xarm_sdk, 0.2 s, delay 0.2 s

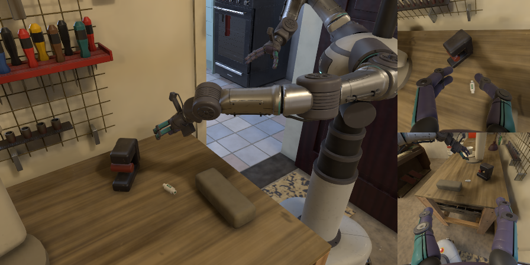R 306 -9 264, 44 79 -43, 87 -48 0, 83, tips 0 -50 96, 8 49 97, -8 49 97. L 532 331 189, 68 -25 -69, -57 -78 -27, 29, tips 0 21 96, 8 -20 97, -8 -20 97. Camera 327 932 588, 16 -83 -54, -98 -18 -2
right.set_servo_cartesian([305.9, -8.7, 264.0, -180.0, -64.6, 61.0])
right.set_gripper_position(850)
right.move_thumb(0.0, -49.8, 96.1)
right.move_index(7.6, 49.0, 96.9)
right.move_middle(-7.6, 49.0, 96.9)
left.set_servo_cartesian([532.3, 330.7, 188.7, -158.5, -42.0, -50.8])
left.set_gripper_position(301)
left.move_thumb(0.0, 20.8, 95.6)
left.move_index(7.6, -20.0, 96.5)
left.move_middle(-7.6, -20.0, 96.5)

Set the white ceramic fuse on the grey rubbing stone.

right.set_servo_cartesian([305.6, -8.7, 220.2, -180.0, -64.6, 61.0])
left.set_servo_cartesian([531.7, 330.5, 145.4, -158.5, -42.0, -50.8])
left.set_gripper_position(304)
left.move_thumb(0.0, 20.8, 95.7)
left.move_index(7.6, -20.5, 96.3)
left.move_middle(-7.6, -20.5, 96.3)
